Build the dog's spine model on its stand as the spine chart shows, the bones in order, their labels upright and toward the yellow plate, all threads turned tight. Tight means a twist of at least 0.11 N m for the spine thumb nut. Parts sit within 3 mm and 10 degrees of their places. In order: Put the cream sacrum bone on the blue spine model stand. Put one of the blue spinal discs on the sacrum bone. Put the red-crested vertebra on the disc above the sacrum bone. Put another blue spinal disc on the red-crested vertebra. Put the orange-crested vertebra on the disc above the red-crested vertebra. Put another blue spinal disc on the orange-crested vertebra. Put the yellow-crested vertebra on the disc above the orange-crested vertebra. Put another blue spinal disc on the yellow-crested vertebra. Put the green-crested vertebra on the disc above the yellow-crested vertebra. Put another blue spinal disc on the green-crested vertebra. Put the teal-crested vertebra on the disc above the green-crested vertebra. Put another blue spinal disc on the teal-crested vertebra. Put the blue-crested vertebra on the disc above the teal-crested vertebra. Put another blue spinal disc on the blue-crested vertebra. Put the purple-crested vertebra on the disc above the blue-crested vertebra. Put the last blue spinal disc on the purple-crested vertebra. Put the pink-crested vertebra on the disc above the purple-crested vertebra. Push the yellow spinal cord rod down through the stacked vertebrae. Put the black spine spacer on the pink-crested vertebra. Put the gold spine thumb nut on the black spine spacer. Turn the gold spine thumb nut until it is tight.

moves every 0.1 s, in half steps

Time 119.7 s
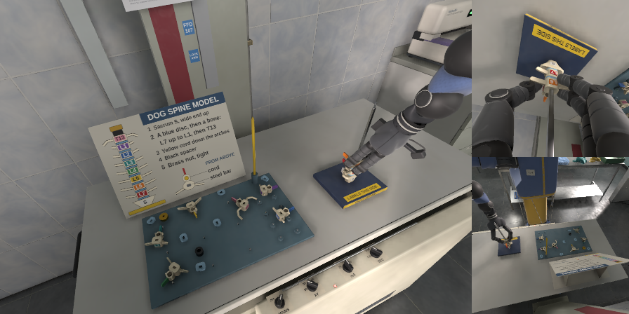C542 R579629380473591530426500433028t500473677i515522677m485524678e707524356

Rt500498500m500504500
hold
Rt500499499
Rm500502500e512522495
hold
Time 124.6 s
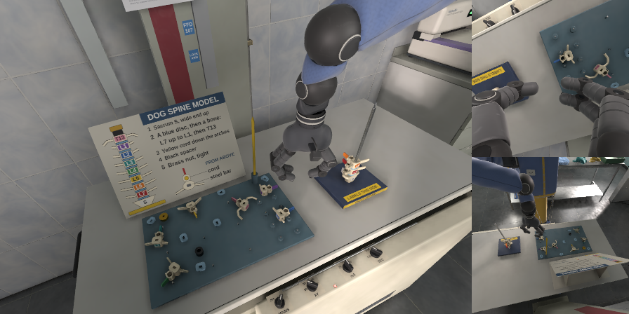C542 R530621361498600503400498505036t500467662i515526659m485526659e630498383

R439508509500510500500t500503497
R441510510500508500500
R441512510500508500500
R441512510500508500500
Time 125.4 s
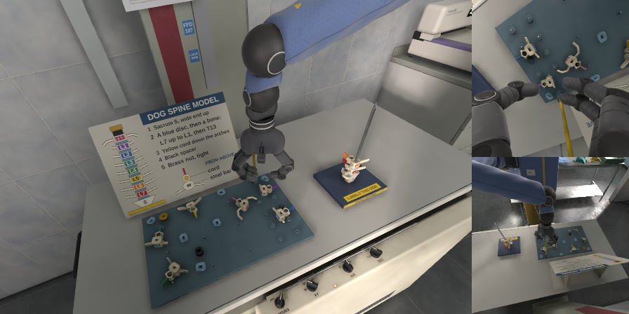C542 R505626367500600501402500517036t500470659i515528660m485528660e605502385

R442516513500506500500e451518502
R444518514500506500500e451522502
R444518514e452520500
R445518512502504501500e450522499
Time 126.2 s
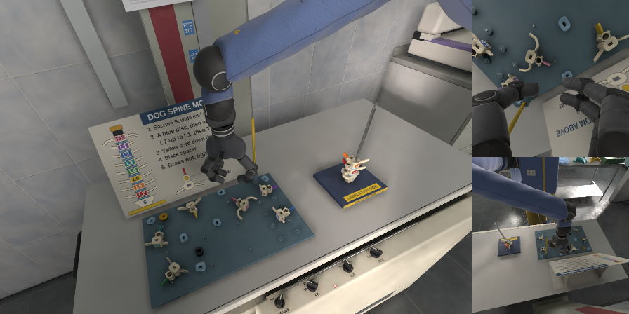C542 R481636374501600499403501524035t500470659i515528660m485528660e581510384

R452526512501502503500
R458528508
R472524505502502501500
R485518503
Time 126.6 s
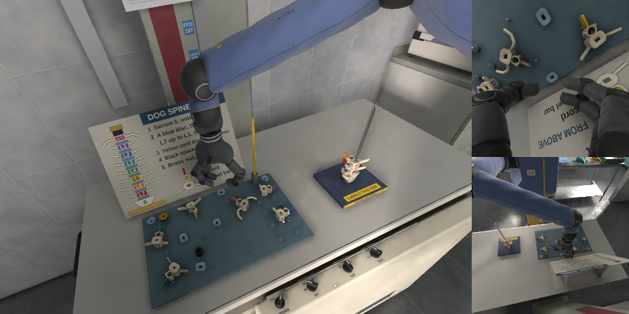C542 R472642376501600499403501526035t500470659i515528660m485528660e573515383

R494510499
hold
hold
hold
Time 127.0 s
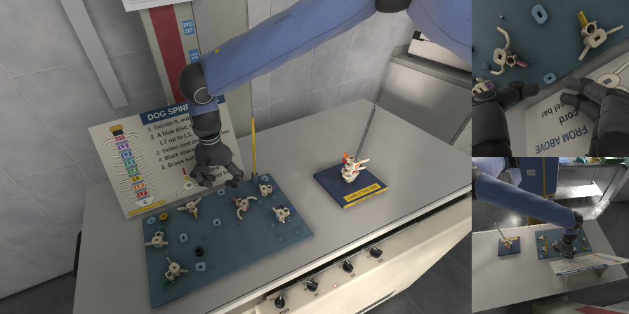C542 R472644376500600500403500526035t500470659i515528660m485528660e572516384

R499508497500496500500e496504500
R499520497500494500500e493510501
R499528497500494500500
R498528499
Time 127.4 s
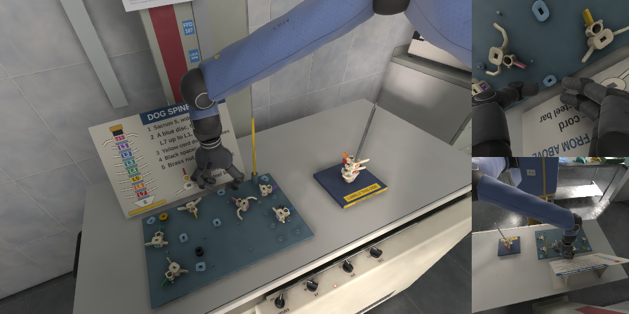C542 R472647376500600499403501523035t500470659i515528660m485528660e571518384

R500524500502500501500
R501520498
R500514496
R499508497
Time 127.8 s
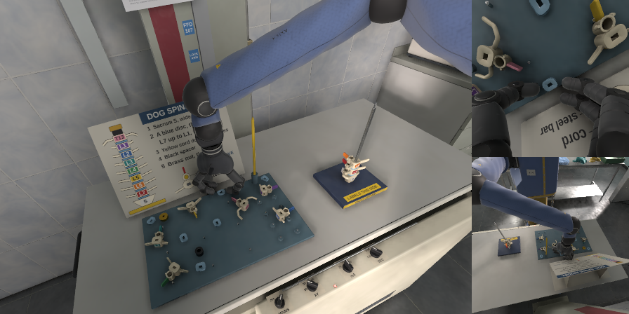C542 R472652376500600500403500522035t500470659i515528660m485528660e571521384

hold
hold
Rt500505500i500496501m500495501
R498500499
Ri500495501m500495500
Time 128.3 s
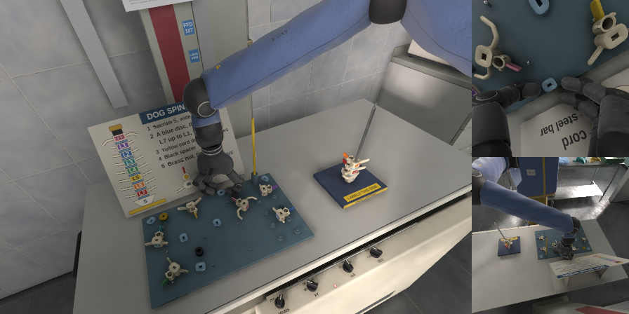C542 R471652377500600500403500522030t500473659i515527660m485525661e571521384

Rt500503500i500495500m500494499
R502498497i500495500m500494499
Rt500503500i500495500m500495500
Rt500503500i500495500m500495500
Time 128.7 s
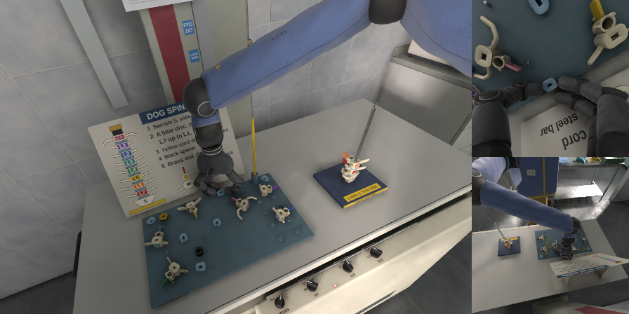C542 R472652376500600500403500522022t500476659i515522660m485519660e571521384

Rt500503500i500495500m500495500
Rt500504500i500495500m500495500
Rt500499500i500501500m500495500
Rm500495500
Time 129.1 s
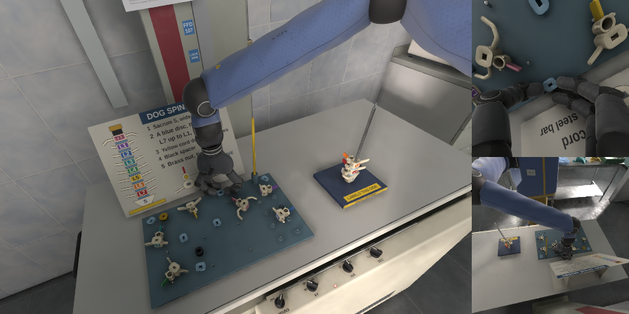C542 R472652376500600500403500522015t500478659i515519661m485513660e571521384

Ri500501499m500495500
Rm500495500
Rt500503499i500498499m500500499
Rt500506498i500496499m500499498
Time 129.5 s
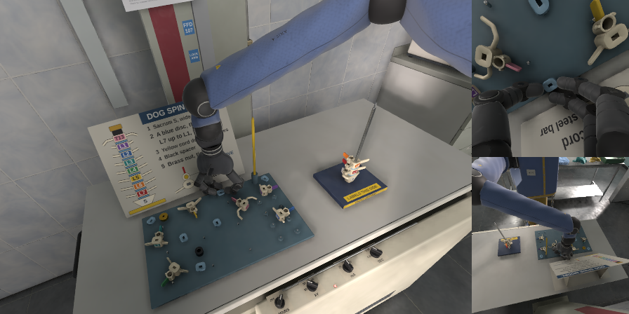C542 R472652376500600500403500522014t500478659i515520660m485508660e571521384

Rt500506498i500495499
R499494497t500506498m500498499
R499490497i500494498
R499482497
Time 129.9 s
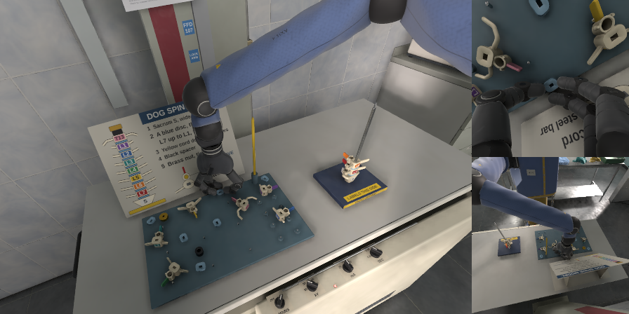C542 R472652376500600500403500522011t500480659i515520661m485507658e571521384

R499474497i500493497m500499500
R499468497e500482496
R499466497e500482496
R499466497e502484497
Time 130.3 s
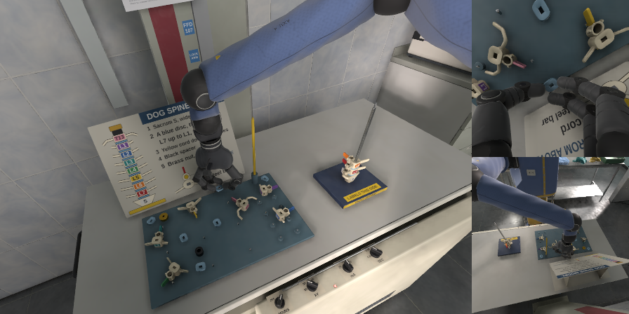C542 R472647376500600500403500522010t500480659i515520661m485506658e572517384

R498472499e504486498
R499484497e498498499
R499494497e497506501
Re497506501
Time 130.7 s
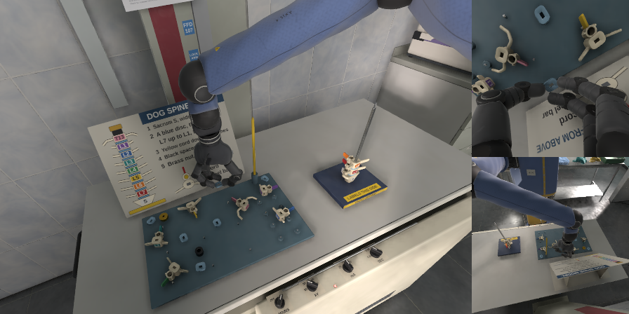C542 R472642376500600500403500522010t500480659i515520661m485506658e573515383

hold
R500496496
R508480491
R518462485
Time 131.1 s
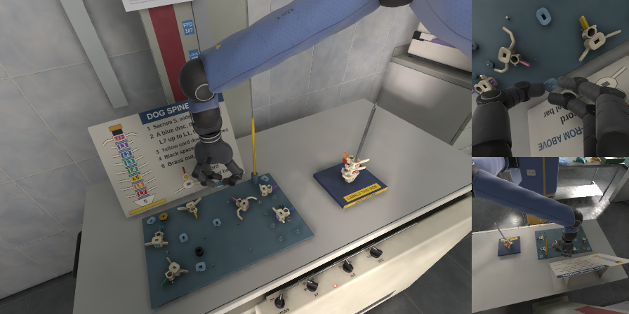C542 R473640376500600500403500522010t500480659i515520661m485506658e573514383

R534446476
R547438469e547462502
R560434467498502499500e559456501
R568432470e566458501
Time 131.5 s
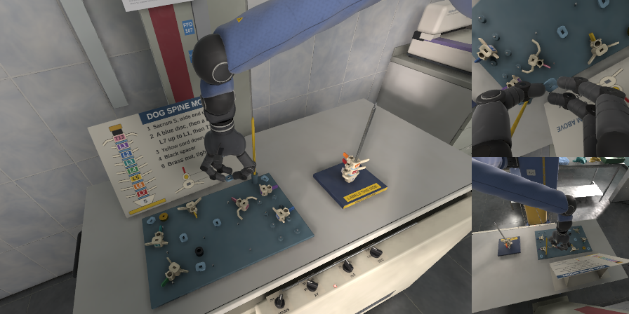C542 R484627370500600500403499523010t500480659i515520661m485506658e584505383

R572434474e572462499
R572434479499502497500e574464499
R573432484e575466497
R574432487498502499500e580464493
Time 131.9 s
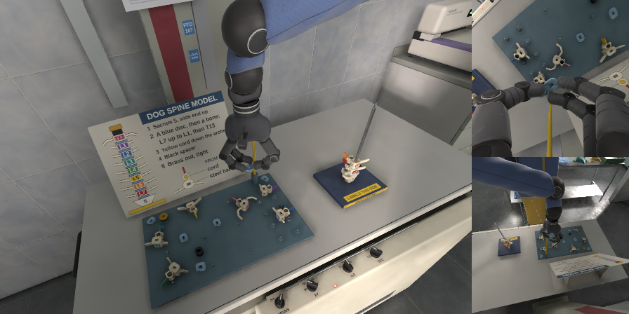C542 R500614366500600500403499524010t500480659i515520661m485506658e600496383

R577434491498502499500e584464490
R577432493
R577434498499502497500
R578436501
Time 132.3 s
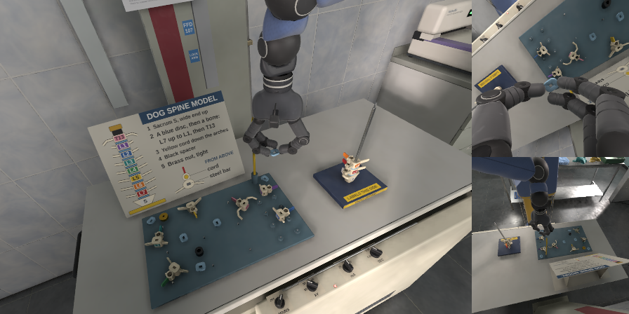C542 R517600366499600501403499525010t500480659i515520661m485506658e619489380

R576436504499502497500e587476481
R577436507e589476477
R578440508498502499500e590480475
R581440512
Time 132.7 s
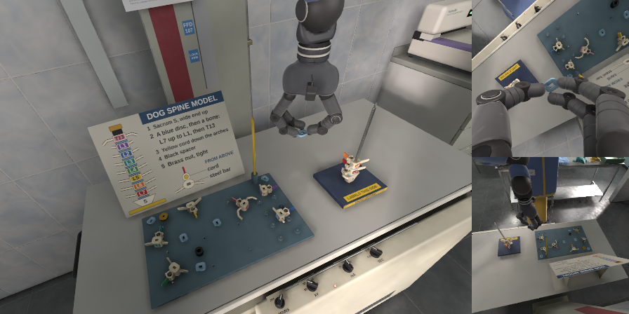C542 R533587367499600500404499527010t500480659i515520661m485506658e639484375

R584442514499502497500
R583446515
R585450516499502497500e587498469
R587454517e587498464
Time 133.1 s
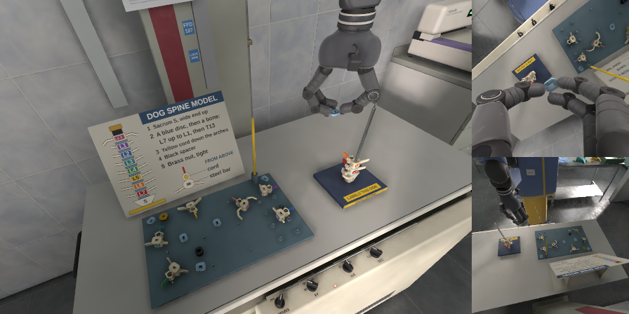C542 R552577371499600500404499528010t500480659i515520661m485506658e658482368

R591460518499502497500e588494458
R592470516e583488451
R589482514e578480443
R579494511501502498500e567478444
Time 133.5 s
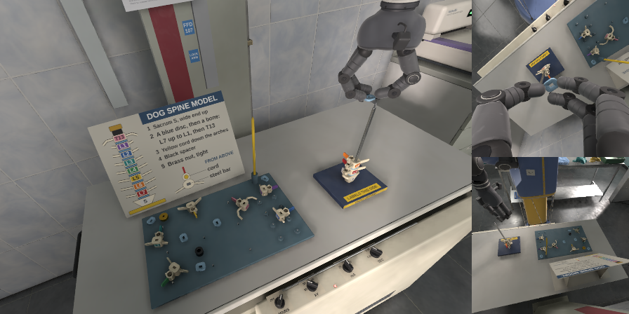C542 R571572375499600500404500529010t500480659i515520661m485506658e677480358

R562506508e553480452
R545514502e533486466
R525516500e521492480
R513512498e511496488
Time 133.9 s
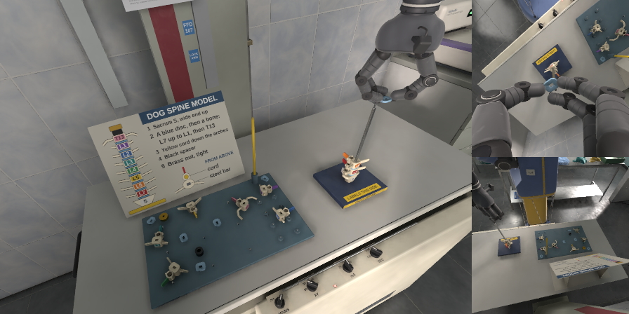C542 R580575376500600500404500529010t500480659i515520661m485506658e685476350

R504506498e505498496
R500500496e503502499
hold
Rt500504498i500492496
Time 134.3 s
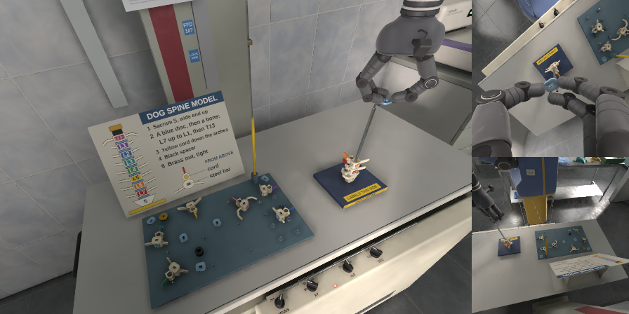C542 R580576376500600500404500529010t500480659i515520661m485506658e685475349

hold
hold
R495498513
R491498525500502500500
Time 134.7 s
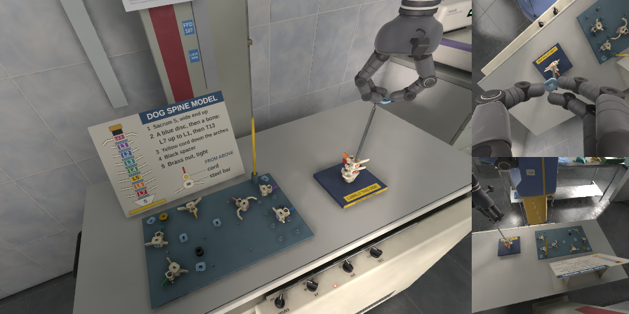C542 R580576377500600500404500529010t500480659i515520660m485506658e685475349

R490498526
R493498517
R496496507
hold
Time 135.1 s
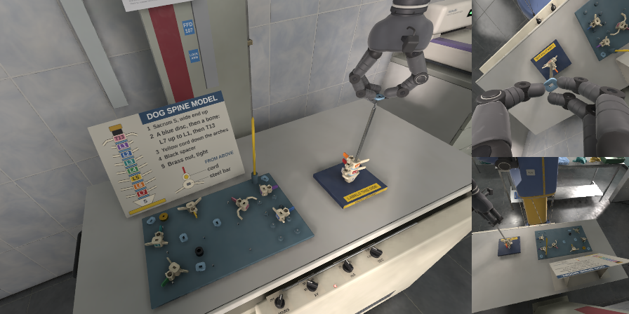C542 R579576382500600499405500530010t500480659i515520660m485506658e682475351

hold
hold
hold
R498506499
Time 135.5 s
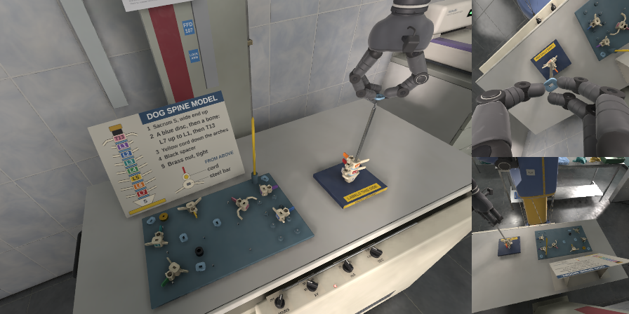C542 R579576382500600500405500530010t500480659i515520660m485506658e682475351

R497512498
R498516496
R500514496e501506503
R500514496
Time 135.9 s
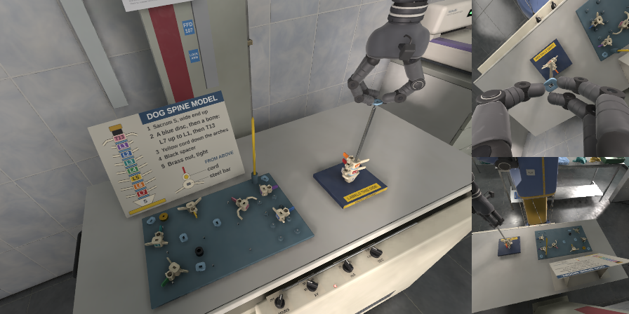C542 R579580382500600500405500530010t500480659i515520660m485506658e682476352

R498510496
R499506497
hold
R499498497
hold
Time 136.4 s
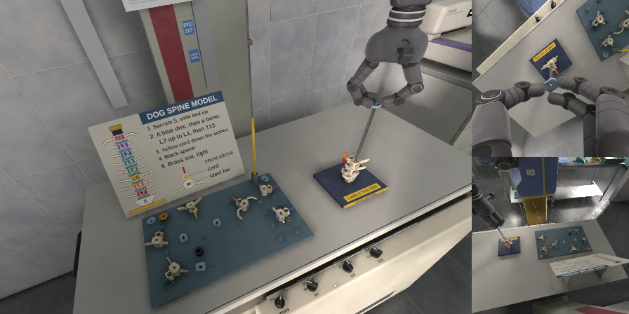C542 R579581382500600500405500530010t500480659i515520660m485506658e682477352

R498500496
R498510496503500499500t500504498i500494497
R499522497505500499500m500501500
R500528496513500501500t500503499i500494498
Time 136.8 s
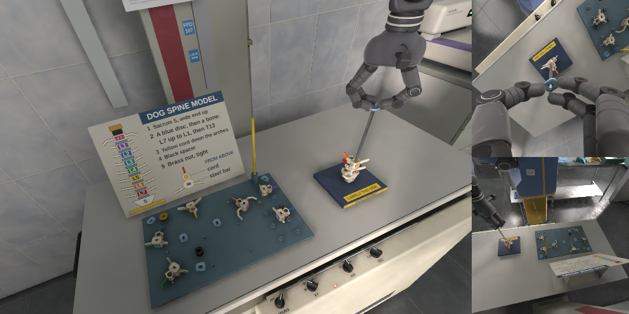C542 R579584382501600501405500530010t500480659i515520660m485506658e682478353

R499530493525500500500m500501501
R499530493534500501500
R499532493536500502500e502504501
R499534493536500502500
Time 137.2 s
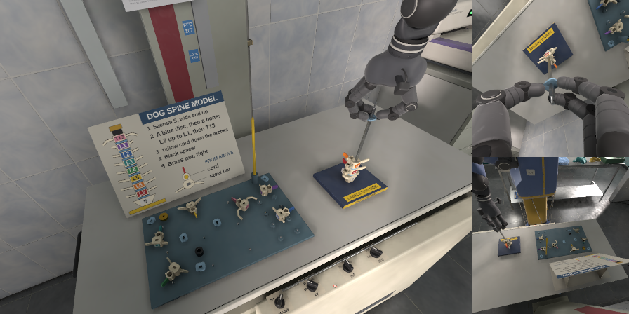C542 R579591382500597522405493530011t500480659i515520660m485507659e682478354

R499536493534500501500
R499550493530498501500
R499562495522498501500i500495498e472520530
R499574495e470532536
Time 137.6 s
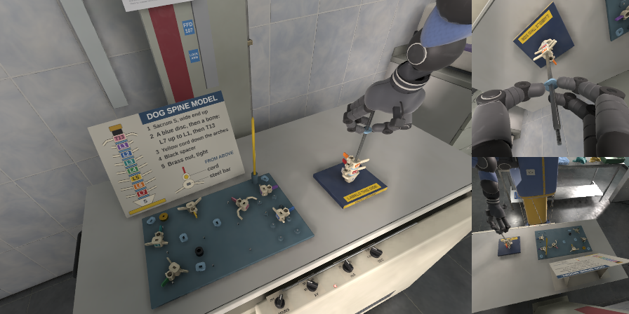C542 R579602382499591542405487527011t500480660i515519660m485507659e675479358

R500582496504500500500e474544541
R500586496e478552543
R499582497e482554540
R499562497e489546531
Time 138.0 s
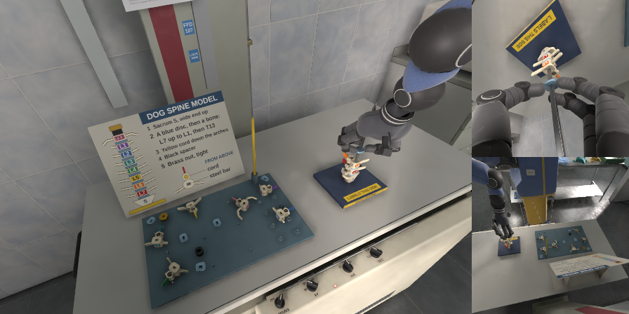C542 R578620382500590544405486527011t500480660i515519660m485507659e668487367

R499544497t500503498e497536521
R500528496
R500518496
R499506497t500502498i500497499m500501500
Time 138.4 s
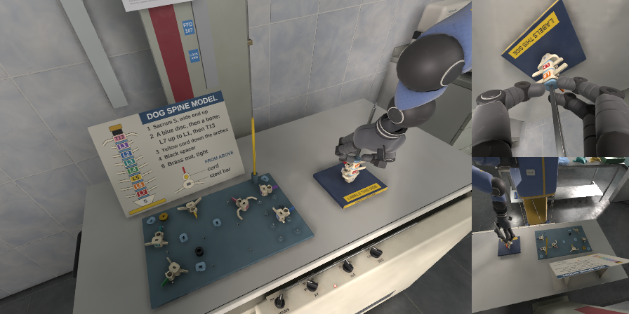C542 R578627382499590544405486527011t500480659i515519660m485507659e665492371

Rt500502499
Ri500496499
hold
Rt500503499m500499500
Rt500502499i500497499
Rt500501500i500499500m500499500
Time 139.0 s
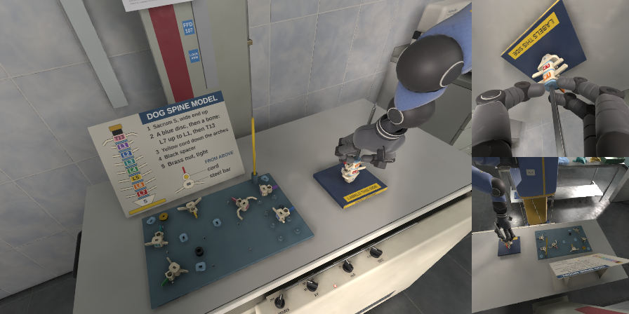C542 R578627382499590544405486527011t500480659i515519660m485507659e666492371

Rt500499500i500501500m500502500
Rt500497500i500503500m500504500
Rt500495500i500504500m500505500
Rt500494500i500507500m500510500
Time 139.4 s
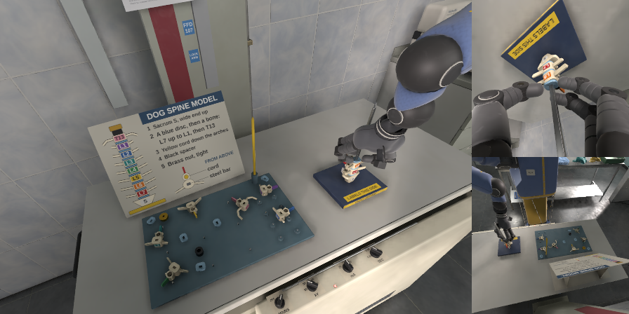C542 R579628382499590544405486527018t500476659i515522660m485511659e666492371

Rt500490501i500512500m500518501
Rt500493500i500508500m500516501
Rt500496500i500503500m500511501
hold
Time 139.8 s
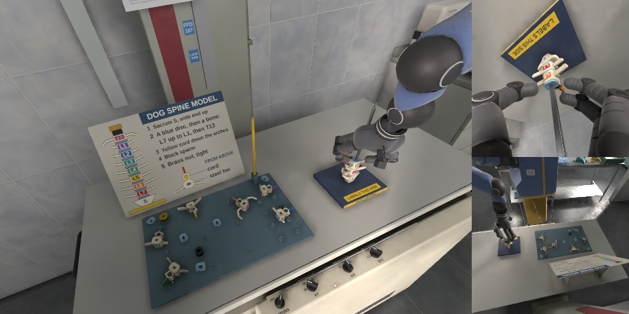C542 R579628382499590544405486527038t500469659i515531660m485528660e666492371

hold
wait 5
R499492497
R499482497
R498472492496500500500
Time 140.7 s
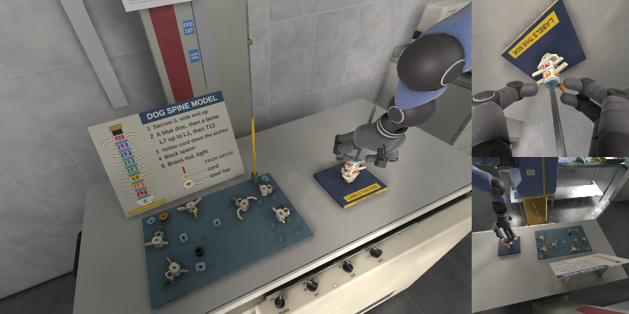C542 R579626382499590544405486527039t500468659i515530660m485529660e666492370

R493462480489500499500
R488458468479500500500
R483464453469500498500e528486479
R479474449467498497500e514488487
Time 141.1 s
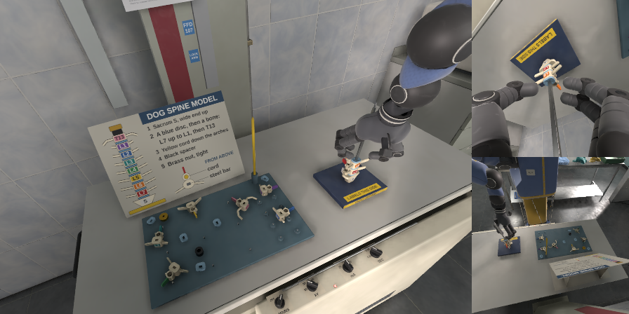C542 R577619375500595531405490528039t500468659i515530660m485529660e670488366

R471486454476492498500e495490497
R459496463486488497500
R438504467490482497500
R417508471490480497500
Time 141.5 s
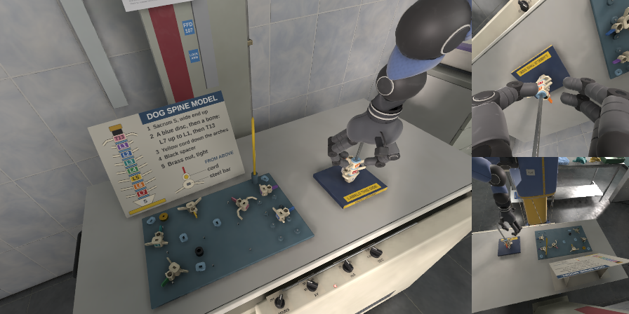C542 R568618367500598519402496521039t500468659i515530660m485529660e661484368

R407512477490480497500e404494531
R401510483490480497500e400494526
R400508489492482498500e404502523
R398510490491484500500e407508521
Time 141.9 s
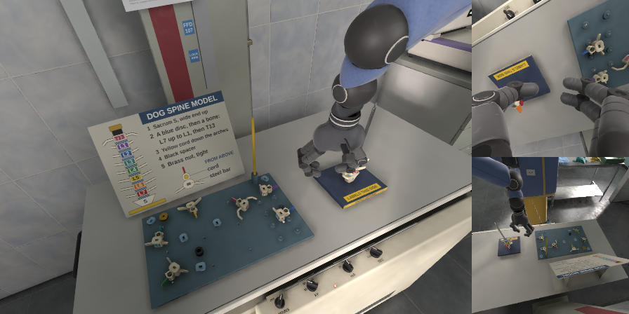C542 R547621363501599512400500507039t500468659i515530660m485529660e638482374

R398510493493486501500e408510519
R399510495495486501500e410514516
R400510498495488501500e414516513
R398512497495488501500e412518510
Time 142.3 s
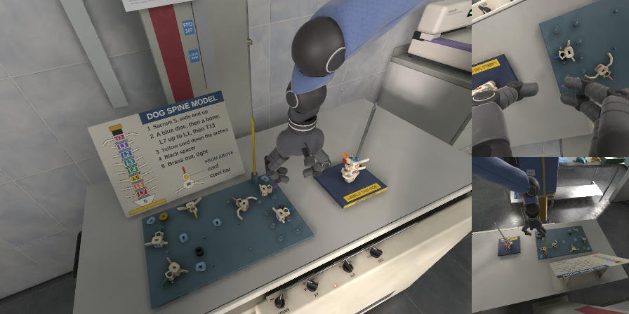C542 R529623363501600508400501498039t500468659i515530660m485529660e617483377

R398512497496490500500e410520509
R398514497497490501500e412522505
R399516495497490501500e413524503
R401516496497492501500e413524499
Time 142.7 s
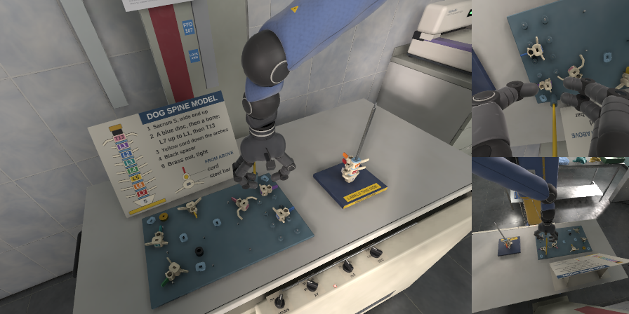C542 R504627362501600504401502489039t500468659i515530660m485529660e596487378

R399518495497494501500e412526496
R399520495499494502500e413528494
R399520495499494502500e414532493
R401522496499494502500e416532489
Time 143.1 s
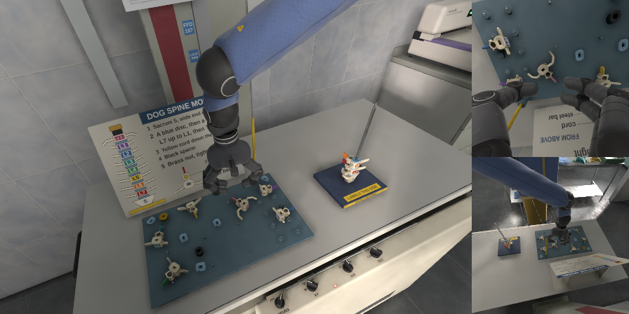C542 R483632362501600502401502485039t500468659i515530660m485529660e576492376

R402524495499496502500e416536486
R403524493499496502500e416536482
R403528493e417540480
R413526494501498503500e427536479
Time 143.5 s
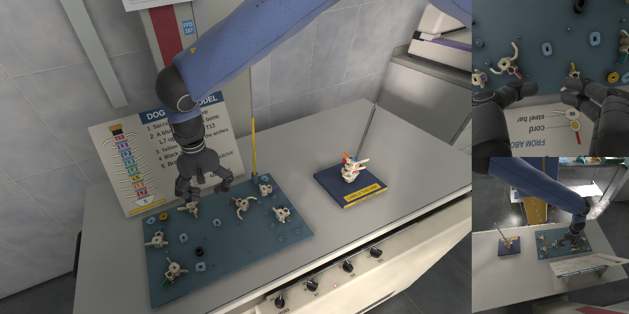C542 R462638361501600500402501482039t500468659i515530660m485529660e557499371

R430522494501498503500
R452518496
R470514497
R481510496
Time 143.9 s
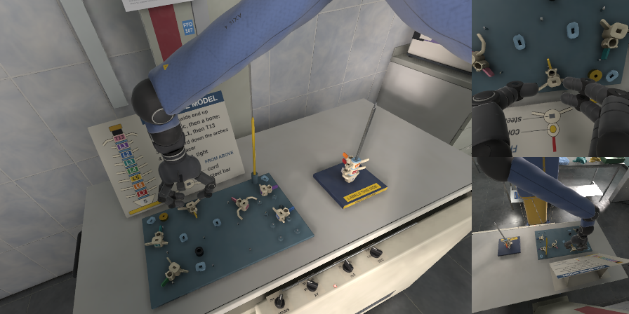C542 R450642361501600500402501481039t500468659i515530660m485529660e547504368

R490504497
R498500496
hold
hold
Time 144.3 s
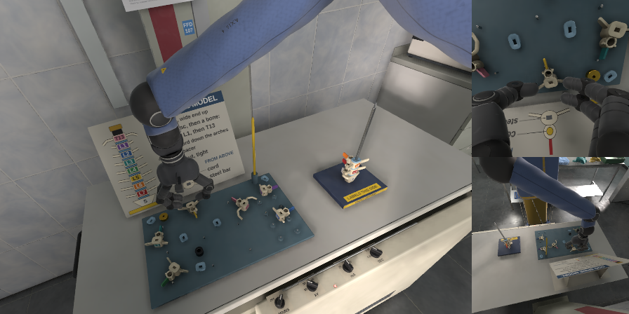C542 R449643361500600500402500481039t500468659i515530660m485529660e546505368

R502512497
R502526497500504500500
R502532497
R499528497
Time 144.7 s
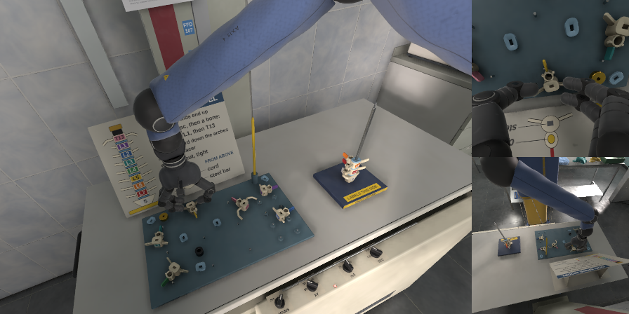C542 R449648361500600500402500483039t500468659i515530660m485529660e546508369

R500522496e491514500
R499512497e492508498
R499504497
hold
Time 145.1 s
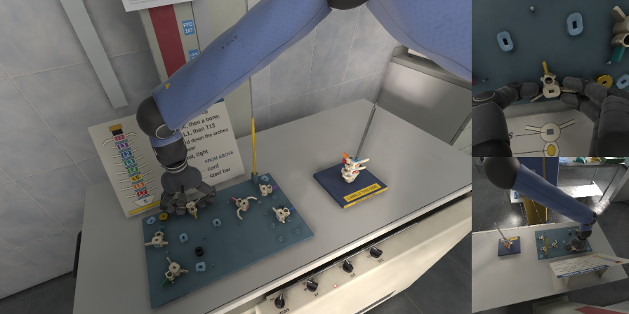C542 R449652360500600500402500483039t500468659i515530660m485529660e545510369

hold
hold
R499496497500506500500t500510499i500492500m500491500
R499496497500510500500t500514499i500488500m500488500
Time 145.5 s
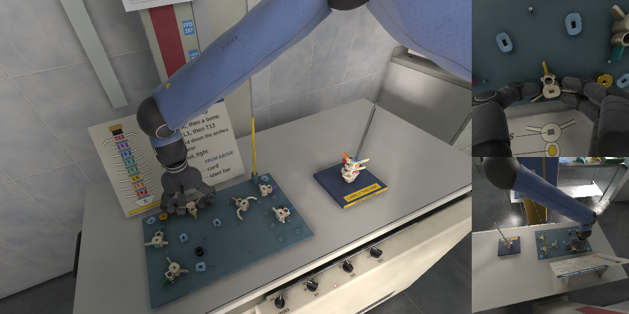C542 R449651360500600500401500485030t500474659i515526660m485525660e545510369

R500498500i500488500m500489500
Rt500499499i500500499m500500499
Rt500498498i500500498m500502498
R499500497t500500498i500499498m500501499
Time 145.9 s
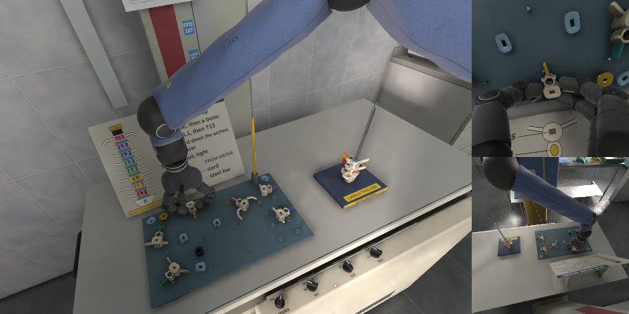C542 R450652361500600500401500487022t500477658i515523659m485521659e545511370

Rm500499499
Rt500503499i500497499m500497499
R499494497t500503499
R499488497i500496500
